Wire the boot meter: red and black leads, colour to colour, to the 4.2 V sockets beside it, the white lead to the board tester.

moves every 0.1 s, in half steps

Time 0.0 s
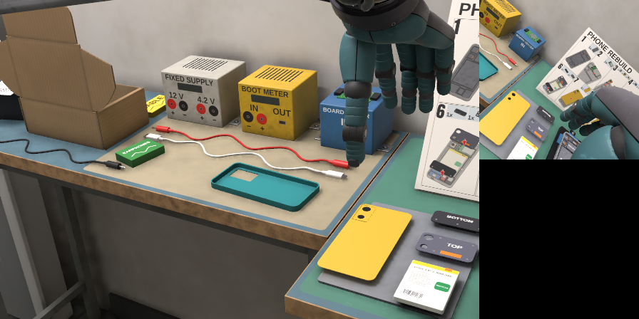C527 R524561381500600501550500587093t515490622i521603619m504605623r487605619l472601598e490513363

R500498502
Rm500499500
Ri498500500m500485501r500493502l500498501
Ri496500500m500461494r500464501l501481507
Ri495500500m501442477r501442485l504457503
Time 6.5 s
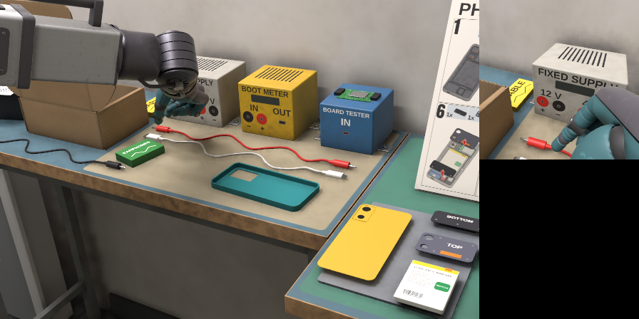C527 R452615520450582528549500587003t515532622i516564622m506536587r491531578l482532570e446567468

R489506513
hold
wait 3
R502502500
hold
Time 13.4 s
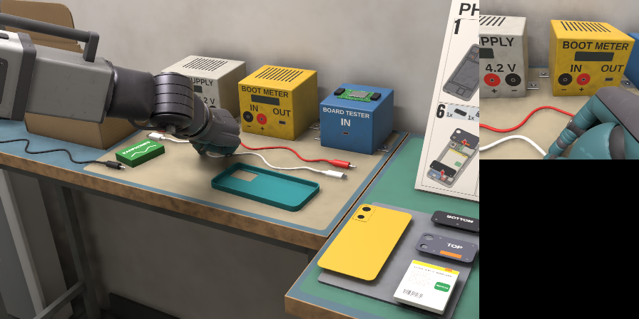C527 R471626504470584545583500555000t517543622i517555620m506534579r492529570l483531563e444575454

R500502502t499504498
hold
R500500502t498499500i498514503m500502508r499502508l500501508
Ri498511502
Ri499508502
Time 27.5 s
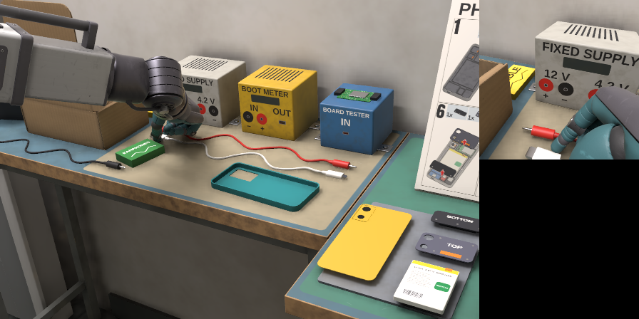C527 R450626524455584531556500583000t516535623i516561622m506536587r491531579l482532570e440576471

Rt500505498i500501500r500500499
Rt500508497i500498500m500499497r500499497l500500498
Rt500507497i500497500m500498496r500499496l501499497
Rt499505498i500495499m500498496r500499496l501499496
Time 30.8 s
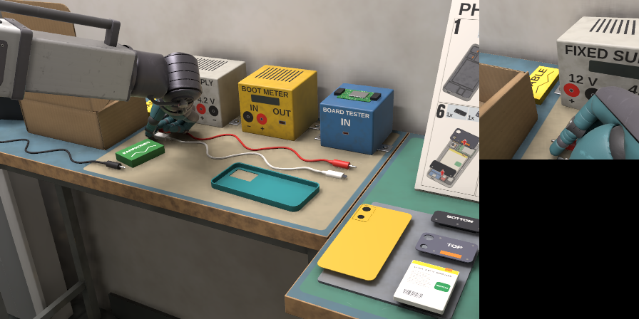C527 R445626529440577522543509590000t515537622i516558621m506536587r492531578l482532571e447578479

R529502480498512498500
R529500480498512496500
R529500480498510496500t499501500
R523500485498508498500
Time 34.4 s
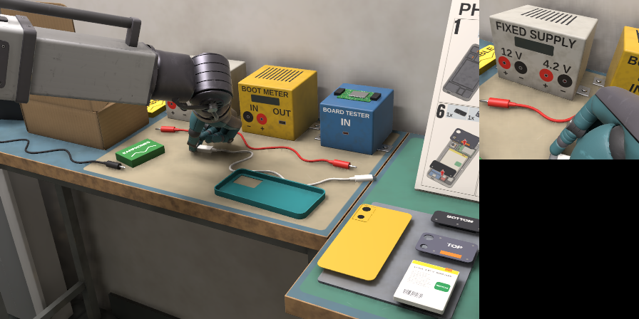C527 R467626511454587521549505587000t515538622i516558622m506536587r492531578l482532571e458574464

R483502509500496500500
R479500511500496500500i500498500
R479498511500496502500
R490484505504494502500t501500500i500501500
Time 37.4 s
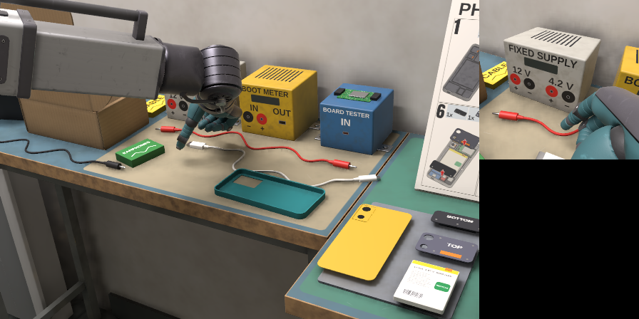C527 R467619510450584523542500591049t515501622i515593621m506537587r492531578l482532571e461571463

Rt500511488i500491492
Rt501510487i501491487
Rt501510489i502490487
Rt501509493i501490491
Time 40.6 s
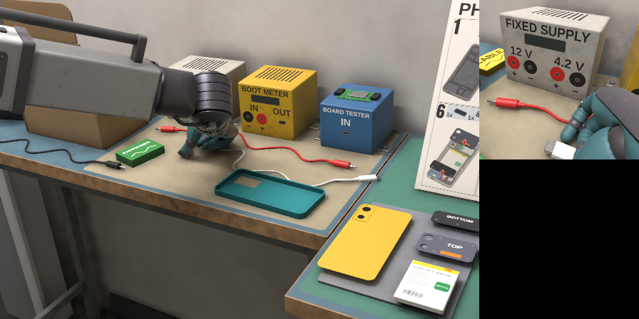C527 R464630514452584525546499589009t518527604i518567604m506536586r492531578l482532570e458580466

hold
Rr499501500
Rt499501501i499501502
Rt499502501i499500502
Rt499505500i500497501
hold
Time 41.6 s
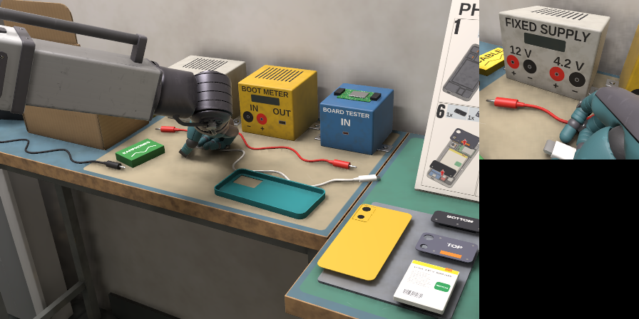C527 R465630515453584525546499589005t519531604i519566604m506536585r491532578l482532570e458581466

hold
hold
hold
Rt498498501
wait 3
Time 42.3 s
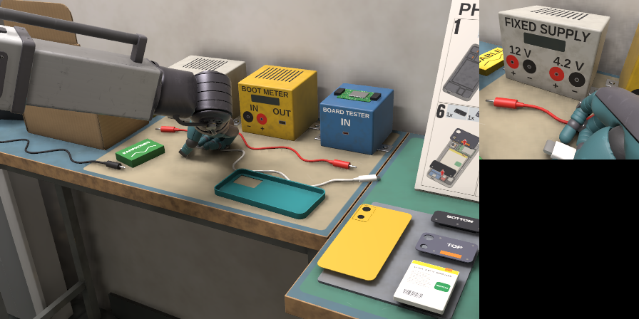C527 R465631515453584525546499589005t519530603i519565604m506535584r491532578l482532570e458581466

Ri499501501
Rt499501500i500499500m500501501r500499499
Rt499504499i500496499m500499498r500499496l501500497
Rt499505499i500494499m500498496l502499496
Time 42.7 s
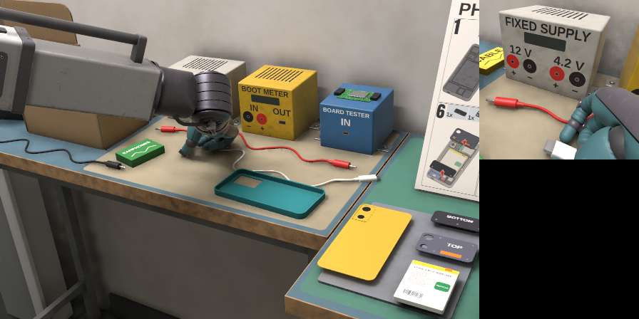C527 R465631515453585525546499589003t519531603i519564603m507535583r491531577l482532569e458581466

Rt499505499m500498496r501499496
Rt499505499i501495499m500499496r501499496l502500496
Rt499506499m500499496r501499496l501499496
Ri501496499m500499496
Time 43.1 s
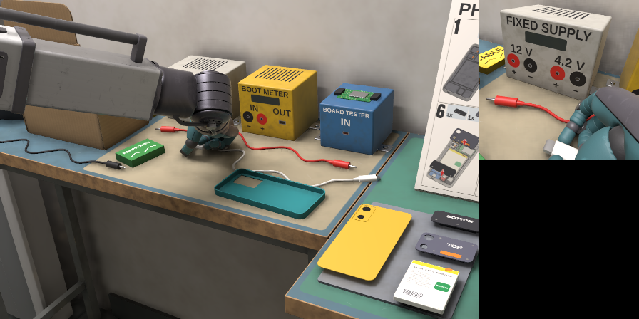C527 R465631515453585525545499589000t520533603i519561603m507533578r491532576l484531564e458580466

Rt499506499i500495499m500499496r501499496l501499496
R496514500m500499496r501499496
R496504500t498506498m500499496r501499496l500500497
R498494500t499506498i501494498m500500496r500499496
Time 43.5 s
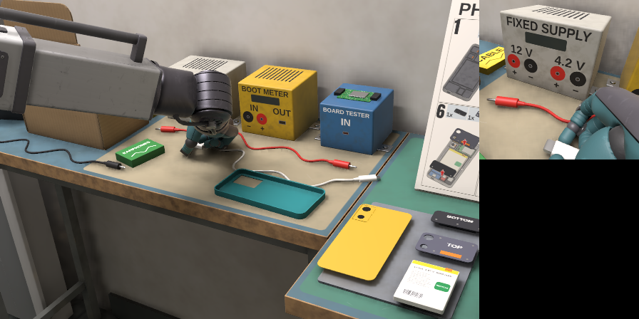C527 R465631514453585525546500589000t519535603i519561603m507532574r492531572l485530560e458580466

R498484500r500499496l500500498
R500480500t500505498i501495498m500501497r500499496
R500488500t500503499i501497499m500500499r500499496l500501499
Rt499502499i500497499m500500502r500499496l499501501
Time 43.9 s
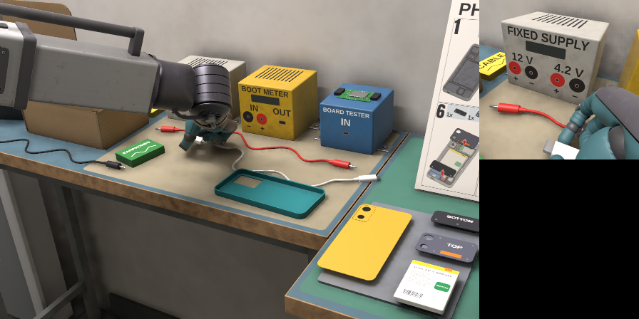C527 R464627514452584525546500589000t518535604i519561605m507533570r492530568l484530558e458578466

Rm500500504l499501503
Rm500501505r500500499l500500504
R502496502500502500500t500503498i501496497m500501504
R502474500498508500500t501506497i502493496m500500502
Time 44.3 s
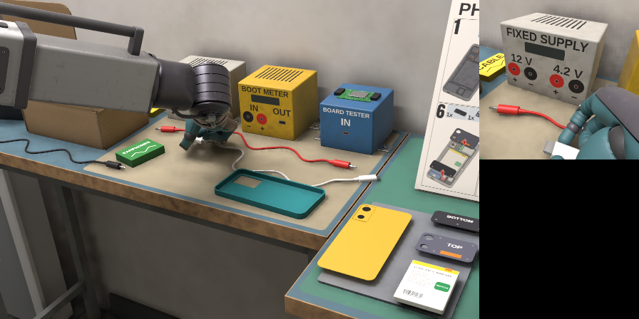C527 R464627514452584525547500588000t518534604i518561604m507533575r492530568l483531560e457577465

R504450500498516500500t501509495i502490494m500500499r500500497l501500500
R504426500498524500500m500500496r500500496l501500499
R506414498496530500500t501510495l501500498
R508412494496534500500t501511495i502490495m500500497r500500496
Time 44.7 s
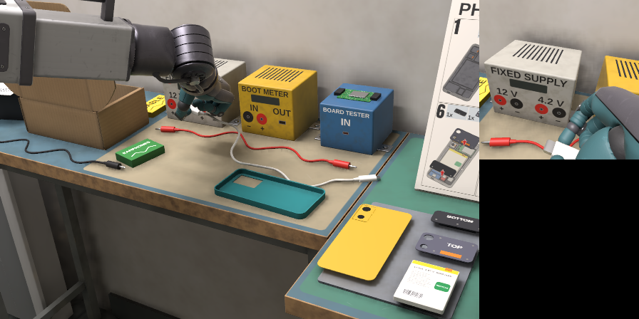C527 R466612514457585531560502580000t518535604i519560604m507533572r492529566l483530558e452564464

R512420493498534500500t501513493i502488493m500499498
R517436489498536500500t502515491i503487492l500501500
R521450485496536500500t502517490i503485491
R525468481496536500500t502519488i504484489m500500499
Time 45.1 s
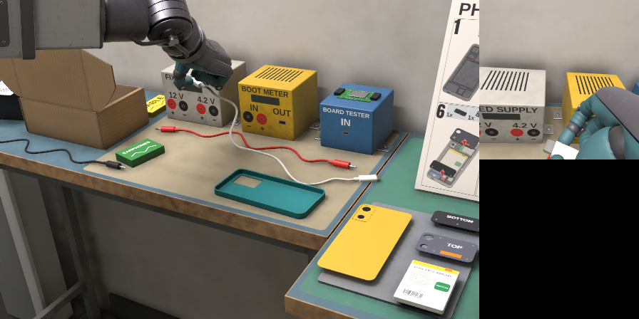C527 R469598512466586539579504561000t518535604i519560604m507532571r492529565l483531557e444551462

R527482479496536498500t502521487i504482488
R527488479496536498500l501500500
R529488478496536500500
R529488478496536500500t503521486
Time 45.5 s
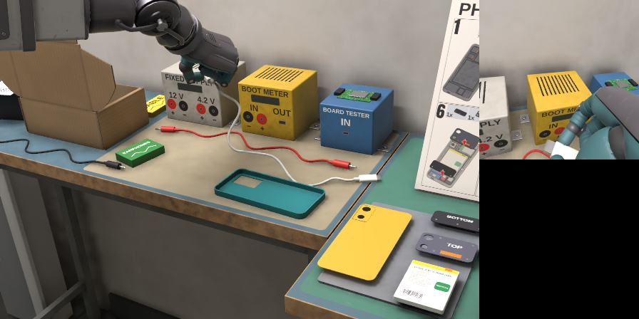C527 R476594506479587545594505535000t518535604i519559603m507532570r492529564l483531556e440547460

R529490478496536498500
R527492479494536498500
R527496481494536500500
R527504483496536500500
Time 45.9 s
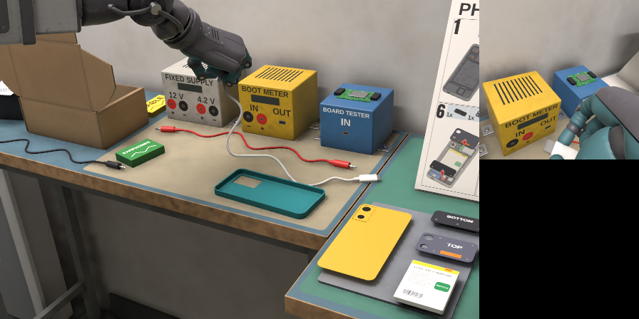C527 R482592502490588546599505512000t518535604i519559604m507532570r492529564l483531556e438544461

R529516486496536500500
R529526488496536500500
R529536490494536500500
R528544492494536500500
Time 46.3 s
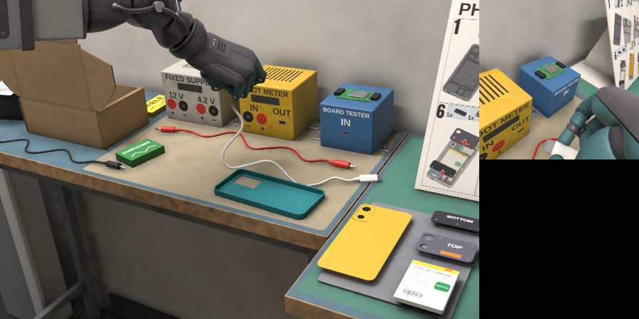C527 R489599499503590544598505483000t518535604i519559604m507532570r492529564l483531556e438548465

R528548494496536498500
R528554498496538498500
R530560504496536500500
R529568514496532500500
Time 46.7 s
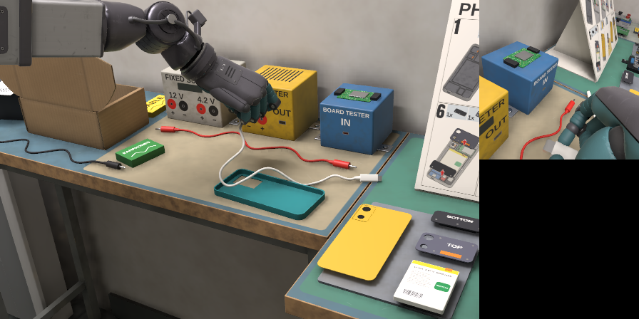C527 R496610498515591539591504458000t518535604i519559604m507532570r492529564l483531556e441557473

R527572523496526500500
R519562525496516500500
R515546521498510500500
R507524512t501519486i503484490r500499498
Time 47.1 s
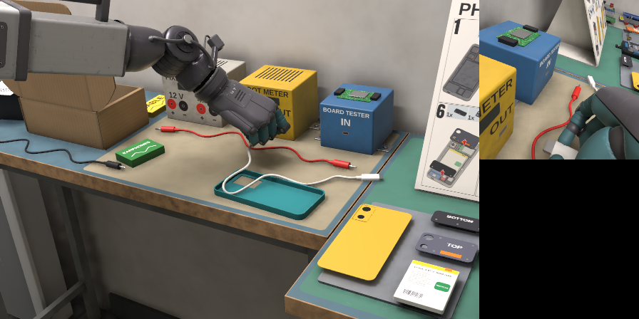C527 R499622502519591536585503448000t518535604i519559604m507532570r492529564l483531556e445568482

Rt501515490i502489494m500500499
Rt500510493i501493497l500500499
R500500500
Rl500500501
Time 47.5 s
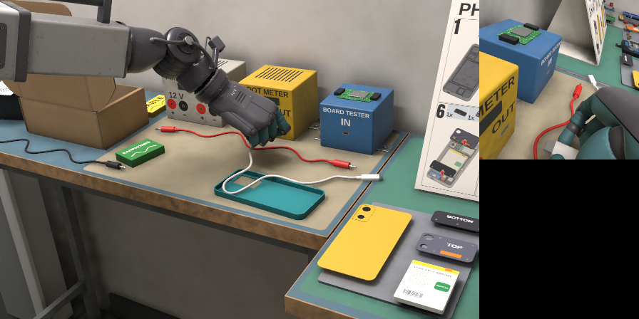C527 R499623503519591536585503448000t518535604i518561605m507532569r492528563l483531555e445569482

R502502504i502491495
R511502519
R522502533498500500500
R524502539498500502500
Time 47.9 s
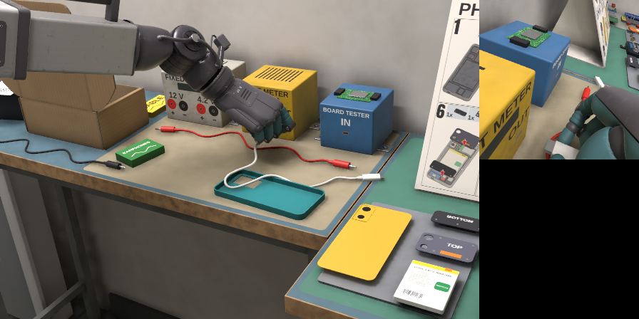C527 R502623507519592535585502448000t518535604i519561605m507532569r492528563l483531556e448570486

R520502535
R513502521
hold
hold
hold
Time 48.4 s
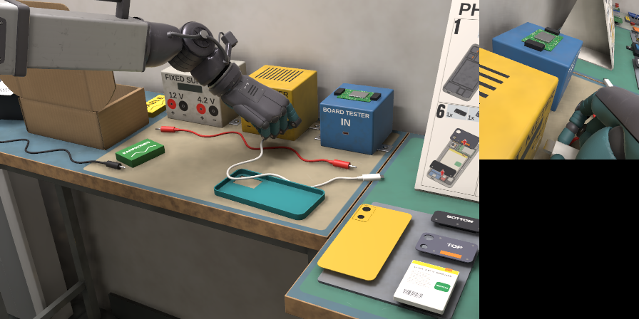C527 R504623510518592535585503448000t518535604i519561605m507532569r492528563l483531556e451570490

hold
R502500506494502498500
R503500510490502495500
R505500512494502496500
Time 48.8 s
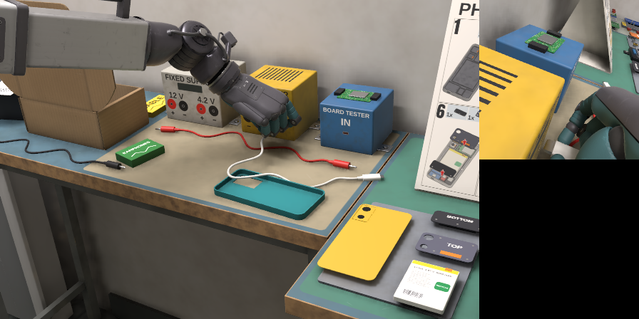C527 R505623512521593531585499447000t518535604i519561605m507532569r492528563l483531556e451570493

R506500508498502498500
R504500508
R504500506t501509495m500500501l501500501
Rt502510495i502489494
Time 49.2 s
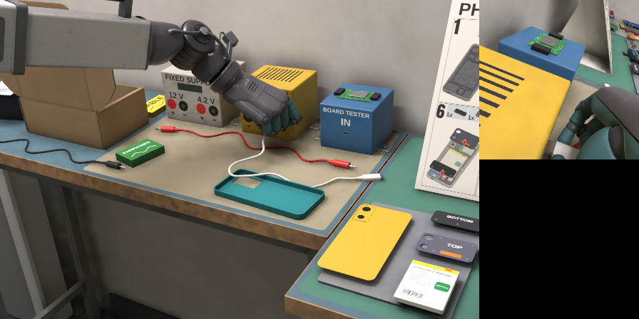C527 R506623512521593530584498446000t517535604i519561605m507532570r492528563l483531556e451571494

R502500504t502512493i502487492
Rt502515491i502486491
Rt502517490i503484490
Rt503521486i504481486
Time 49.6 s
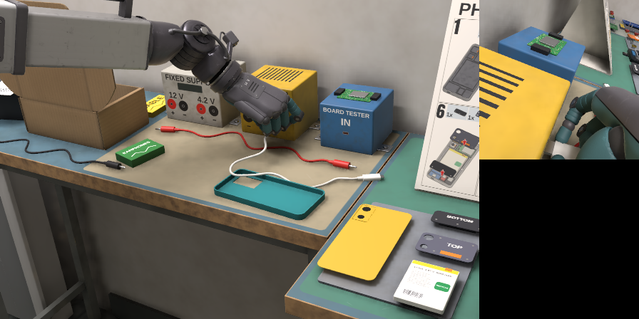C527 R506623512521593530584498446000t517535604i522560604m507532570r492528563l483531556e451571494

R502502506t504523483i501479484
R502502508t504525482i503479484
R503502510i504480485
R505502512t505525482
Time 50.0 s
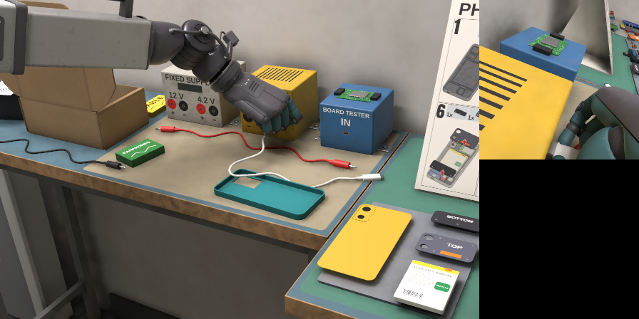C527 R506623513522593530584498446000t516536604i519559603m507532570r492528563l483531556e451571495

R505502514
R507502516
R507502516
R507504516
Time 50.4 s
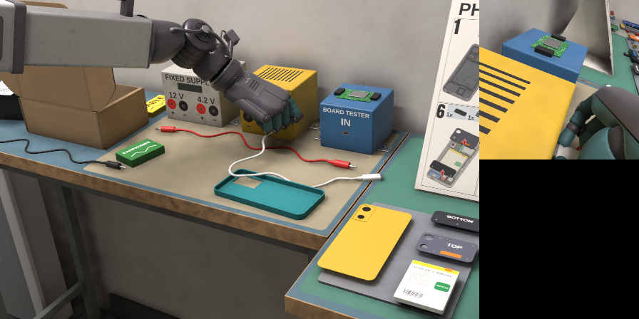C527 R506623514522593531584498446000t514536604i519559603m507532570r492528563l483531556e452571496

R507504516t507524483i505479485
R507504514
R505504510
R502506504
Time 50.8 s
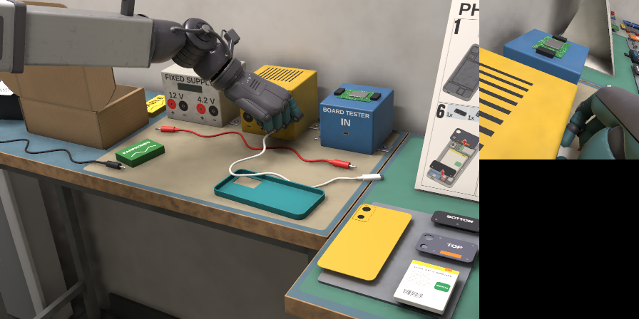C527 R506623514522593531584498446000t513536604i519559603m507532570r492528563l483531556e452571496

hold
R502504504
hold
hold
R502504504t503513492i502489493
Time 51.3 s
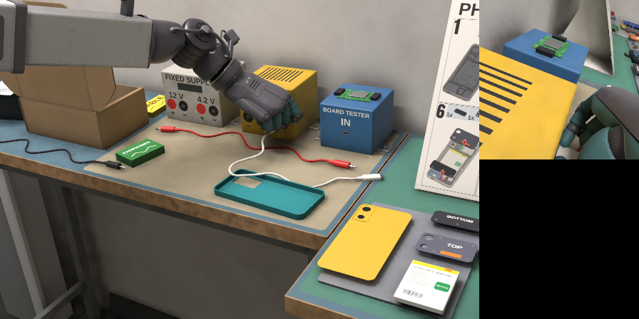C527 R506623514522593531584498446000t515536605i519559603m507532570r492528563l483531556e452571496

R500504502t499500500i500501500r500500499l500500499
Rt500499500r500500499l500500499
Rr499500500l500500501
Rt501499500i500499500r500500501l500500501
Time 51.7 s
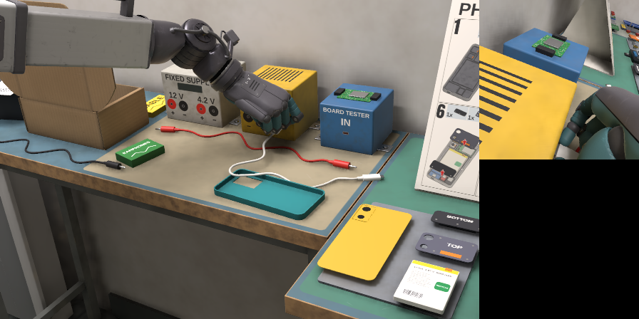C527 R506623514522593531584498446000t514535605i519561604m507532570r492528563l482531556e452571496

Rt501498500i500501500
R496504492498496504500t500494500i499504501m500500501l501500501
R491504483496494506500t501494500i499505501m500500503r499501505l501500505
R493502486496496506500t502496499m500502511r499501506l500500509
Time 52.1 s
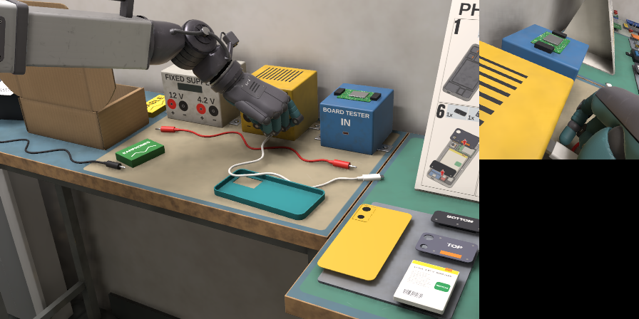C527 R505624513519593530585499448002t515531605i518564604m507532571r493528564l483531557e451570494

Rt503500499m500502509r499503507l500501510
Rt502501499m499502507r499502508
Ri500499500m499501503r500501507l500501504
Rm500501503l500501502
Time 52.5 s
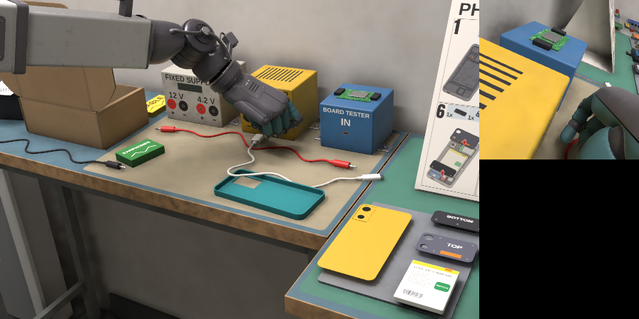C527 R505624511517594529586500449006t517529604i518566605m507534580r491531575l482531566e452570493

R500500500m500501503r500500502l500501502
R500500498m500501503l500501503
Rm500501503l500500503
Rm500501503
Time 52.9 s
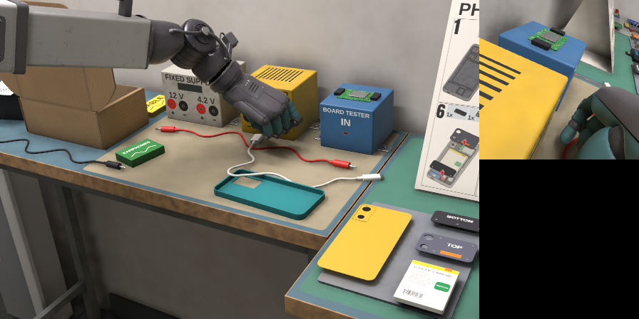C527 R505624511517594529586500449006t518530604i518566605m507535584r491531578l482532570e451570493

Rm500501503
hold
hold
R487486487500496500500t500496500i500504500
R471472474500490500500t499495500i499505500
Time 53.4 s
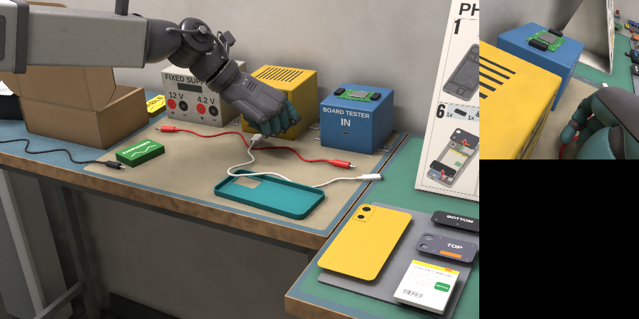C527 R503622509517594529587500450009t517528604i518567605m507536587r491531578l482532570e450569492

R457474474502480500500
R453486483502470500500t500498500
R454494494502464500500
R460498500502462502500
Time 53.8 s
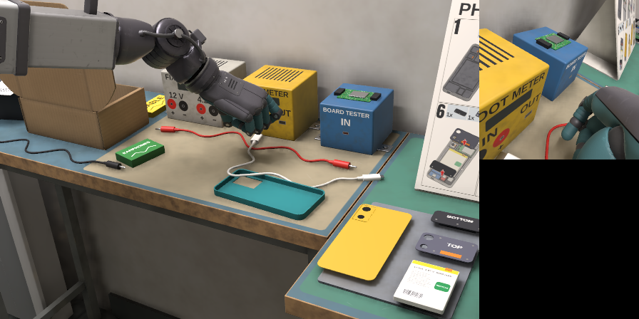C527 R494619506511594533595500468014t517525604i517570605m507536587r491531578l482532570e442565481

R466500506502462502500
R471500510502462502500
R471500512502462500500
R471500514502462500500
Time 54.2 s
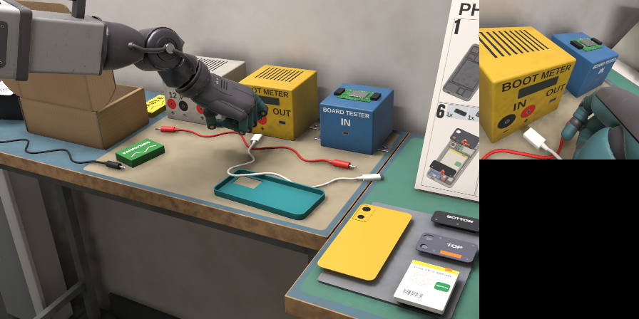C527 R485619508500593536600501498014t517525604i517571605m507536587r491531578l482532570e439565475

R471500514502462502500
R471500512502462502500
R471500512502462502500
R471500514502462502500
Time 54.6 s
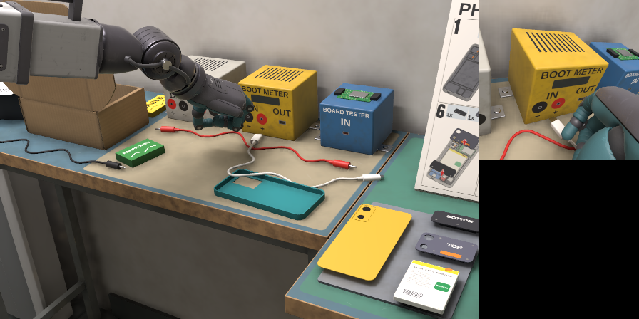C527 R479618511489593535597502526014t517525604i517571605m507536587r491531578l482532570e438565470

R473502515502462502500
R471502514502462500500
R471502514502462500500
R471500514502460502500
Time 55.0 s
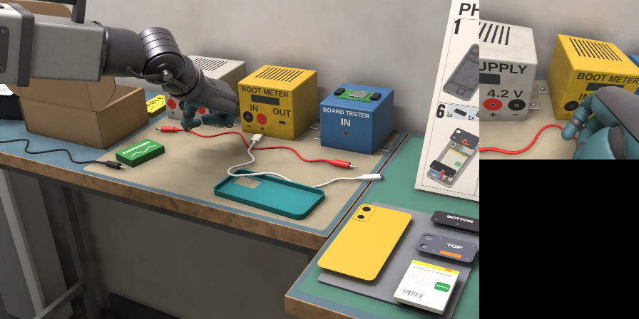C527 R472619514479592532586501551014t517525604i517571605m507536587r491531578l482532570e440565468

R471500514502460502500
R471500514502462502500
R471502514502462502500
R471502514502462502500
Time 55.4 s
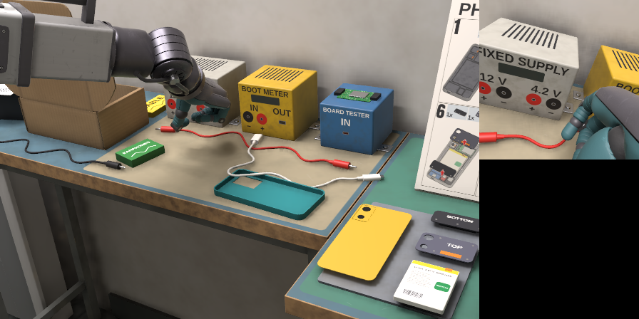C527 R465619517470592526568501574014t517525604i517571605m507536587r491531578l482532570e443565469

R471502516502462502500
R473504519502462502500
R473508525500462502500
R472512531500462502500
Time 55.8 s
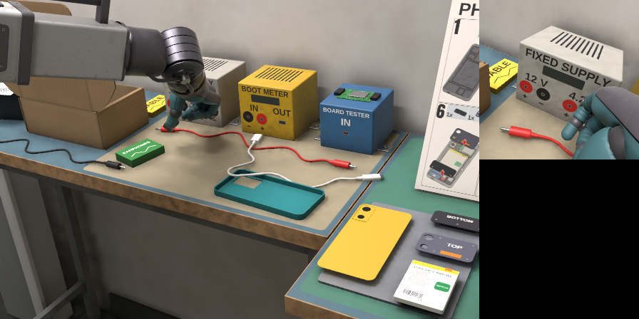C527 R459620521463591517545501590014t517525604i517571605m507536587r491531578l482532570e447567473

R474516535502466502500
R476518537502468502500
R480516531502474500500
R485512523502480500500
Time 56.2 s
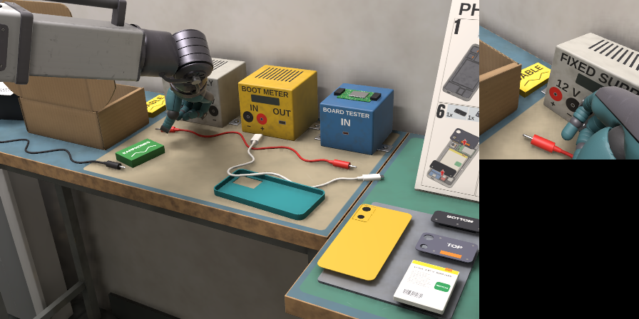C527 R454623528460591510524500597014t517525604i517571605m507536587r491531578l482532570e451570481

R491508512
hold
R502500500
hold
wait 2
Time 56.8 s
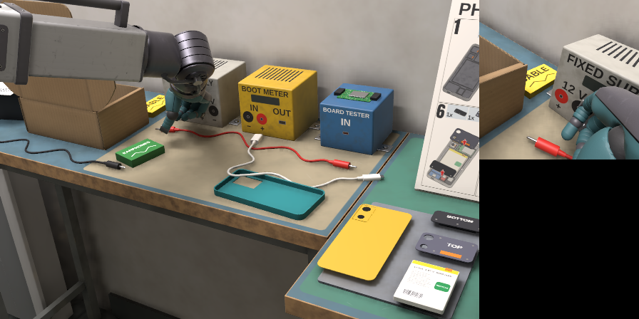C527 R453623528459591509522500598014t517525604i517571605m507536587r491531578l482532570e451571482

R492512508
R483524513498498502500
R483528511
R492524508
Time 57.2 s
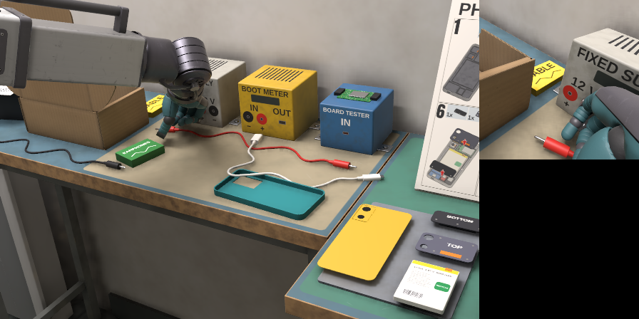C527 R451627530458591508521501598014t517525604i517571605m507536587r491531578l482532570e450574484

R498522506
R500518504
R500510502
Ri500501501
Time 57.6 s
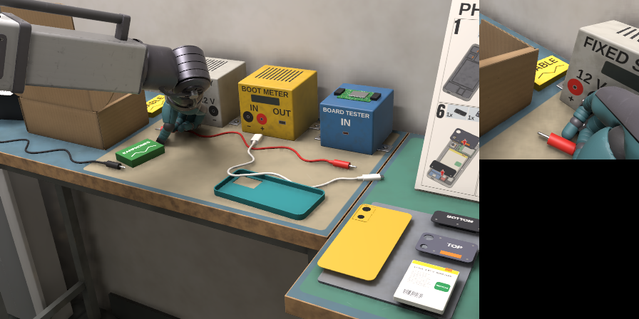C527 R450630531458591509521500598013t517525604i517570604m507536587r491531578l482532570e450577485

hold
Ri500501502
Rt500501501i500500502
R500506500t500505500i500497501
hold
Ri500496501
Rt500503500
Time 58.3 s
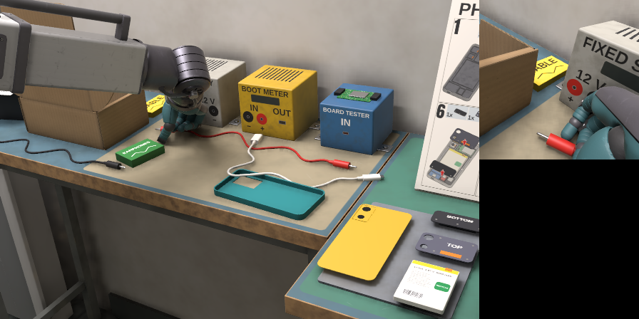C527 R450630531459591509521500598009t518529604i518569604m507536587r491531578l482532570e450577485

hold
Ri500496500
Rt500502500
Ri500496500
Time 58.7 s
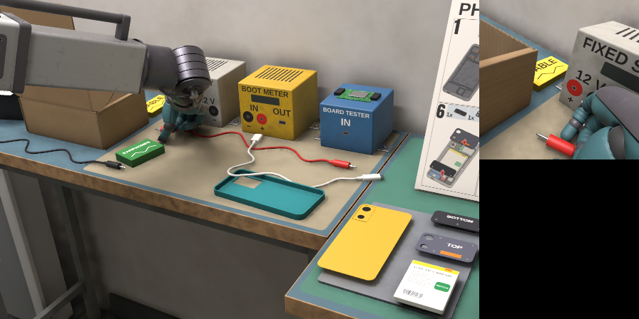C527 R450630531459591509521500598006t518531604i518568605m507536587r491531578l482532570e450577485

Rt500502500i500496500
Rt500502500
Ri500496500
Rt500502500
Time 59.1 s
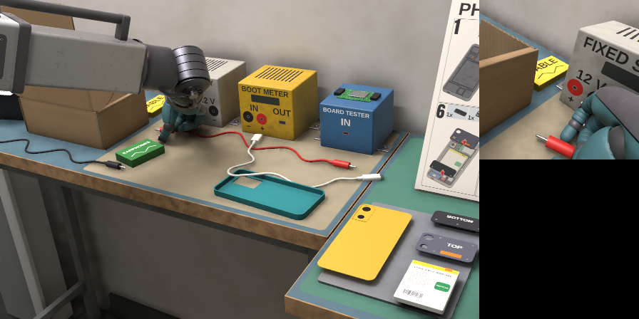C527 R450630531459591509521500598003t518533604i518566604m507536587r491531578l482532570e450577485

Ri501496500
Rt500502500i501496500
hold
Rt499502501i500496500
